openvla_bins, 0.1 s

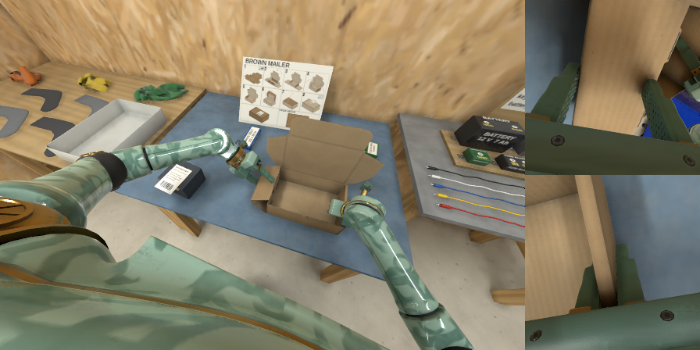R 276 123 624, 16 13 98, 95 26 -19, 9. L 6 23 635, 68 60 42, 66 -25 -71, 61. Base. Camera 599, 0 -60 -80

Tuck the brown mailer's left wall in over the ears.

128 128 128 128 128 128 0 133 128 126 129 127 129 141 128 128 128
